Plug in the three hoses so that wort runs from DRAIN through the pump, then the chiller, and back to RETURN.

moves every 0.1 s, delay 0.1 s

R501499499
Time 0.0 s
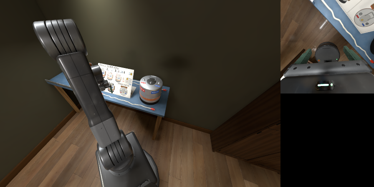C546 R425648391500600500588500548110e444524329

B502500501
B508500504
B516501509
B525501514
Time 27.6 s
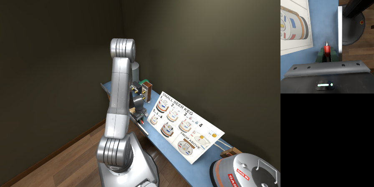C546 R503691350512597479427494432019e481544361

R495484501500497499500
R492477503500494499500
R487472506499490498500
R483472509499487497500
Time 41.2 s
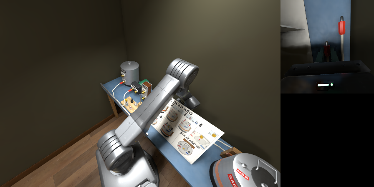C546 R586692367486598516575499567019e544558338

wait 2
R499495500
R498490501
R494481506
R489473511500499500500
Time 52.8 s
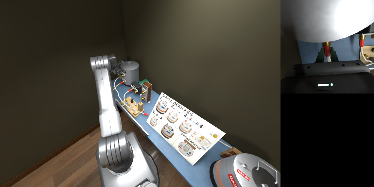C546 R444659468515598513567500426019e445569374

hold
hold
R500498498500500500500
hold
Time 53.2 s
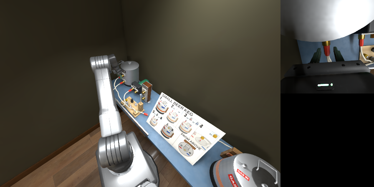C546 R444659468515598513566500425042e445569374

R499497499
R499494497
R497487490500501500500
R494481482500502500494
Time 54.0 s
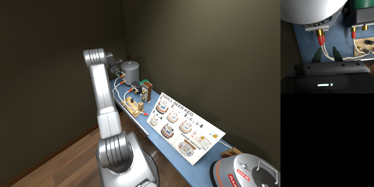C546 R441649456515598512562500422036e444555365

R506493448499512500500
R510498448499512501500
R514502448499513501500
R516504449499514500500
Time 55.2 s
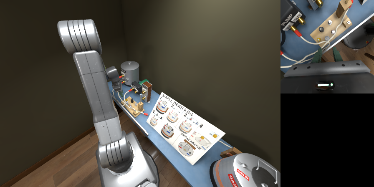C546 R461653394516599502510500401036e455524335

R531512459500513501500
R533513460500513501500
R534514462501512501500
R536515464501512501500
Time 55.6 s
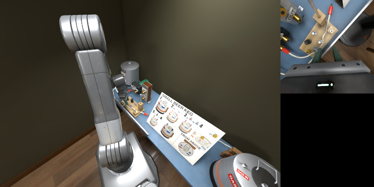C546 R475659377515599499491501400036e461521332

R537517468500511501500
R539519472500511501500
R539519479501509501500
R537519485501507501500
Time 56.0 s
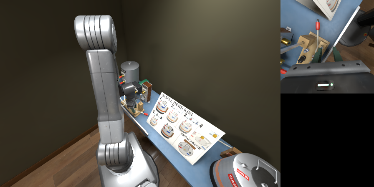C546 R491666364512599498474501403036e470522335

R530517492500505501500
R522513497500504500500
R513508501
R506505501
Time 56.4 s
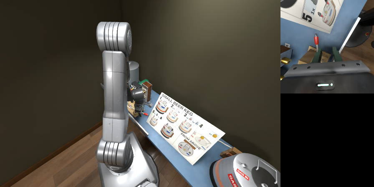C546 R504674360510599498466501406036e480527342

hold
hold
R500499499
hold
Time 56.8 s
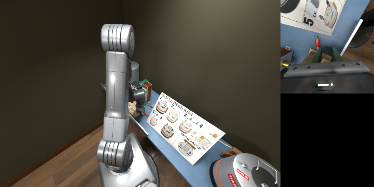C546 R506675360511599498465502406036e481528344

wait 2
Re499500494
R499498499e498501490
Re498502486
Re497503484
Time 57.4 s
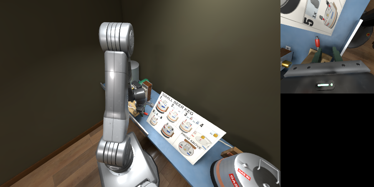C546 R506673360511599498465502406036e481526342

Re497505482
R500499500e497506479
Re497507478
Re497508477
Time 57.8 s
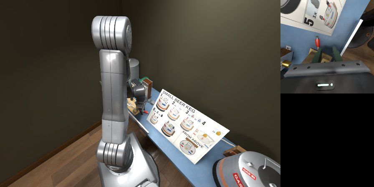C546 R506666360511599498465502406036e480522335

Re497509477
Re497510477
Re497511477
Re497512477
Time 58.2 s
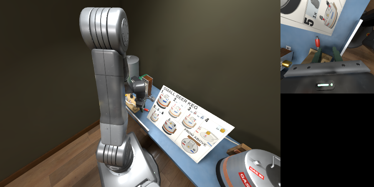C546 R506656360511599498465502406036e478516325

Re497512479
R500500499e498511482
Re498510486
Re499508489
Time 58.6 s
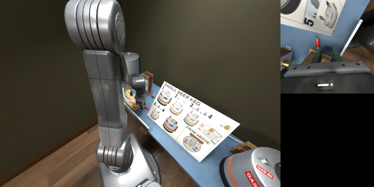C546 R506648360511599498465502406036e477513316

Re499506492
R499501499
hold
hold
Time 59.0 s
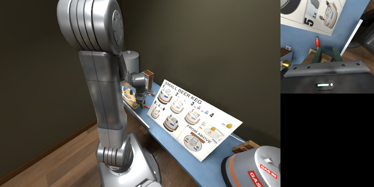C546 R506645360511599498465502406036e477512312

hold
R503503503501501499500
R506508506502502498500
R510513511504503497500
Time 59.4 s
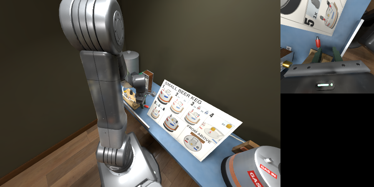C546 R507646361512599499465503407036e477513313

R513517514505503495500
R513519515505503495500
R511519513505503496500
R507518508503502497500
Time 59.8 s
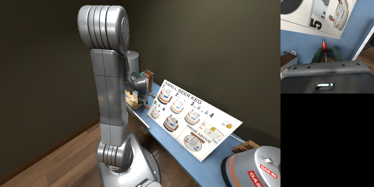C546 R512654367518598504461511409036e479516322

R503516503502502498500
R500513498500504498500
R499509495498506498500
R498505495498507498500
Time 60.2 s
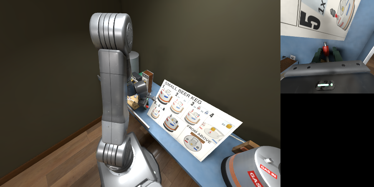C546 R513660368521598504457513411036e481520331

R498501495498507498500
R499500496
R500500497499501499500
hold
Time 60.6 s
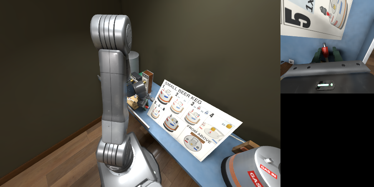C546 R513661366524597500450512414036e480521333

R499499499500500500464
hold
hold
hold
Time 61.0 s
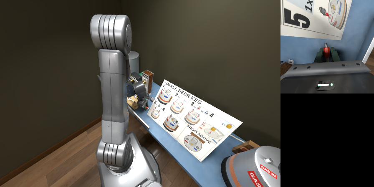C546 R513661366524597500450512414020e480521333

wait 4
R499497499
R498493498
R495485496501500500500
R493477493502499500500
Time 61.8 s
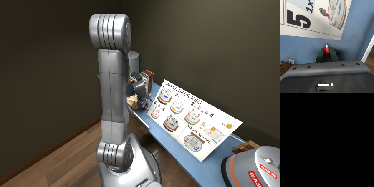C546 R512660366524597500450512414019e479520331

R489469491502496500500
R485465489500494501500
R481465490498490501500
R479468491497486501500
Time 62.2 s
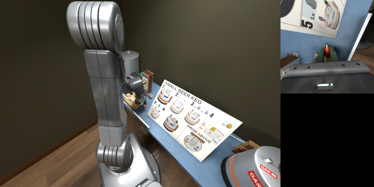C546 R508648363523597503455513412019e476513316

R479475494495484500500
R480482496494483499500
R480488500494482499500
R480491503494481499500
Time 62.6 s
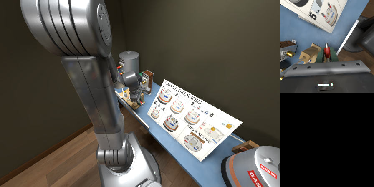C546 R499637360523597502476508403019e472510302

R481493506494481499500
R482495508494482499500
R483497510494482499500
R483498512494481498500
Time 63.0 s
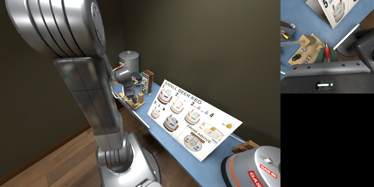C546 R491634362525597500503499400019e470510300

R483499514495481498500
R484499516495482498500
R486500518494482498500
R488501521494482497500
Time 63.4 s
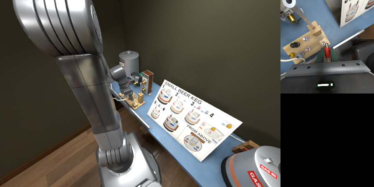C546 R484633368528596499530490405019e467511305

R492503524495482496500
R497505526496482496500
R506507529497484497500
R515509531498487497500
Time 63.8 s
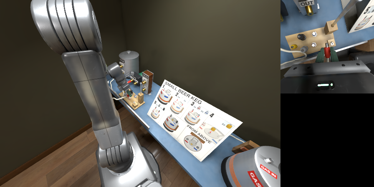C546 R481635378533594499554480418019e463514315

R522513531499490497500
R526516529500493498500
R527519524
R524520519
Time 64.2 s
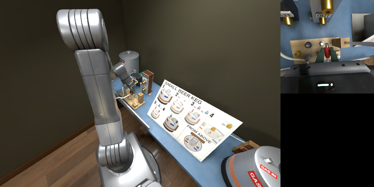C546 R489640392536593502565476428019e464519328

R518518513502501500500
R512515508
R506510503
R502505501
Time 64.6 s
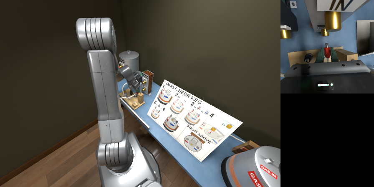C546 R497648398536593504565477427019e467524337

hold
R500500499
hold
hold
R502499500
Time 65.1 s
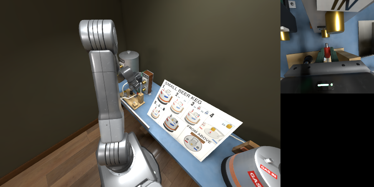C546 R498650399536593504565478427019e468525339

R504500502
R506500505
R508500506499500500500
R509500507
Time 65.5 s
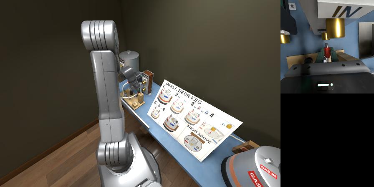C546 R500650401536593503565477427019e468525340

R509500507
R507499506
R507500504501500499500
R507500504
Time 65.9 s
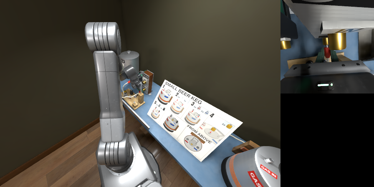C546 R503650403536593502565477427019e470527342

hold
hold
hold
R506500503
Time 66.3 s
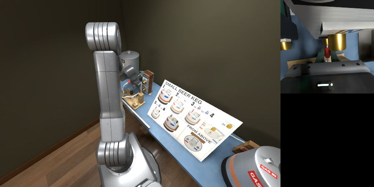C546 R503650404537593504564477427019e470527343

R507500504
R510500507500500500500
R513501509500500500500
R514501510
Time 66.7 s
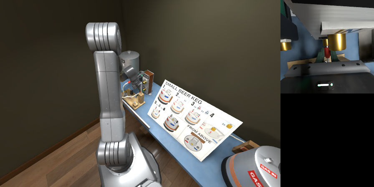C546 R504651404539592505564477427019e471527343

R514501510499499501500
hold
R511501508
R507500504495501504500
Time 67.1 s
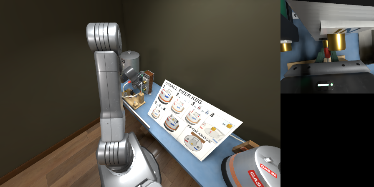C546 R505651405541591508564478427019e472527344

R503499501494501505500
R501499499
R500498497494501506500
R500498497
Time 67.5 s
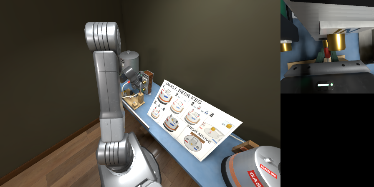C546 R503650404540591508564478427019e470527342

hold
hold
R501498498495501504500
hold
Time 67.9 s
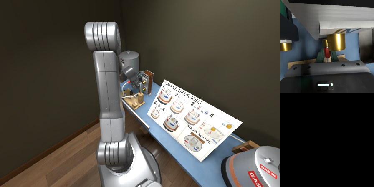C546 R503650404539592507564478427019e470526342

hold
R501499499498500501513
R501499500501500498500
R501499500502500498500
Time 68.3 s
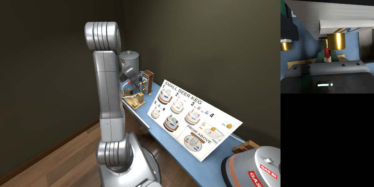C546 R503651404539592507564478427019e470527342

hold
hold
R500499499500499499500
R499499498501499498500
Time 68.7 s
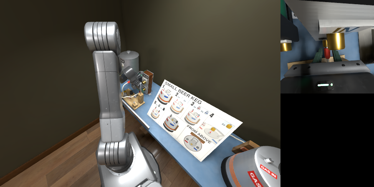C546 R503650404541591508564478426032e469526342

R497499497502499497500
R497499497503499497500
R497499497503499497500
hold
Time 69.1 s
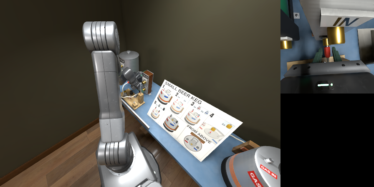C546 R503650403544589512564478427032e469526341

hold
hold
R499500497501499498500
R498501496503499497468
